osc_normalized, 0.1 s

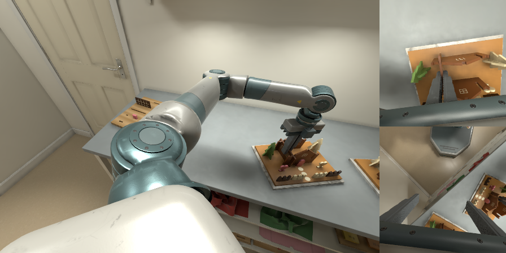R 601 -25 300, 0 0 -100, 0 100 0, 128. L 624 321 68, 0 -1 -100, 97 -26 0, 5. Base. Head 69 43. Camera 86 79 604, 26 68 -68, 93 -36 0

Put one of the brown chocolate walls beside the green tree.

[0.000, 0.000, 0.000, 0.000, 0.000, 0.000, -1.00, -0.002, 0.001, 0.001, 0.000, 0.000, 0.000, 0.99, 0.000, 0.000, 0.000, 0.000, 0.000]
